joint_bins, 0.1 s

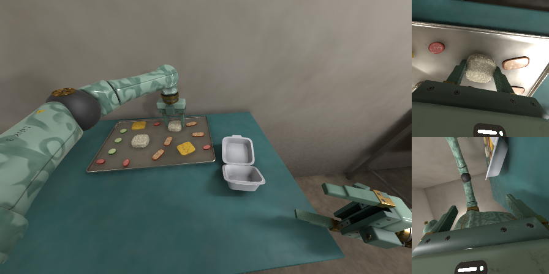R joints 33 69 -32 120 -39 61 -20, 417 -158 101, -3 100 1, 0 1 -100, 110. L joints 108 33 -93 54 126 -107 71, 683 315 22, -1 0 -100, 27 -96 -1, 60. Torso joints 163. Base. Head 17 41. Camera 231 25 401, 72 22 -66, 30 -96 0

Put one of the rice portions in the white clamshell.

128 128 128 128 128 128 128 255 128 127 128 127 128 128 128 132 128 128 128 128 128 128
